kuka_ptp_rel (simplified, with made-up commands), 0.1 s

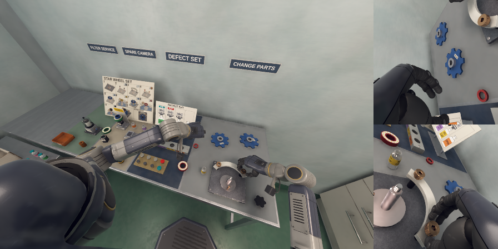R joints 68 19 -65 97 53 -79 -54, 449 -171 949, 6 10 -99, 56 82 11, 27, tips 13 26 124, 24 67 125, 6 68 126, -10 43 57, -22 41 52. L joints 54 53 -89 111 32 -60 -19, 512 117 1053, 51 25 -83, -44 90 0, 35, tips 15 -22 125, 24 -72 125, 7 -72 125, -10 -40 66, -21 -39 60. Torso joints 714. Base. Camera 109 25 1576, 65 21 -73, 31 -95 0

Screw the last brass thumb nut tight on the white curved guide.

R: GRIP(39.6)
R: SET_thumb({thumb_x 0.4, thumb_y -1.5, thumb_z 0.9})
R: SET_index({index_x -1.0, index_y -0.5, index_z 0.0})
R: SET_ring({ring_x 0.1, ring_y -1.6, ring_z 4.8})
R: SET_little({little_x 1.2, little_y -1.5, little_z 3.6})
